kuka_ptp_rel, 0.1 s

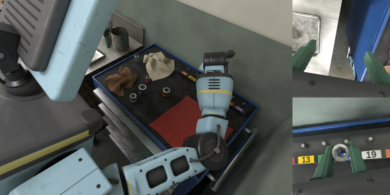R joints 101 24 -60 68 52 -79 31, 732 -195 214, 56 6 -83, 10 -99 -1, 26. L joints 111 59 -70 98 89 -106 36, 507 361 243, 5 0 -100, -4 -100 0, 88. Torso joints 437. Base. Camera 117 -381 761, 44 45 -78, 73 -69 1

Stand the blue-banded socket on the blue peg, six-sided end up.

R: PTP_REL {A1 0.28, A2 -1.09, A3 0.07, A4 -2.96, A5 0.01, A6 1.15, A7 -1.53}
R: GRIP(0.2)
